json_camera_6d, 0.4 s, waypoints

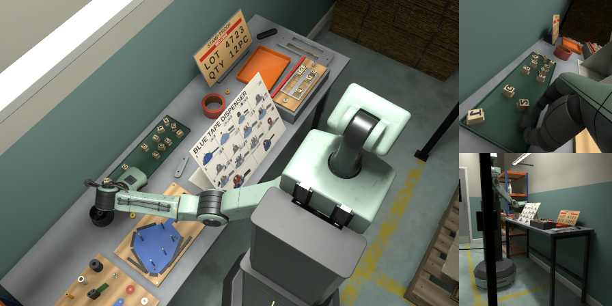R -373 125 1555, -17 36 92, 57 -72 39, 14, tips 19 33 149, 20 80 150, 8 52 90, -13 48 79. Base. Camera 2296, -2 -50 -87
{"arm": {"position": [-0.373, 0.125, 1.555], "rotation": [-0.806, -0.586, 0.080, 0.566, -0.724, 0.395], "gripper": 0.014, "thumb": [0.019, 0.033, 0.149], "index": [0.020, 0.080, 0.150], "middle": [0.008, 0.052, 0.090], "ring": [-0.013, 0.048, 0.079]}, "base": [0.000, 0.000, 0.000]}

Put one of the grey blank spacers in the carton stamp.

{"arm": {"position": [-0.373, 0.131, 1.566], "rotation": [-0.807, -0.586, 0.072, 0.563, -0.728, 0.392], "gripper": 0.007, "thumb": [0.019, 0.038, 0.149], "index": [0.020, 0.075, 0.150], "middle": [0.008, 0.052, 0.089], "ring": [-0.013, 0.048, 0.078]}, "base": [0.000, 0.000, 0.000]}
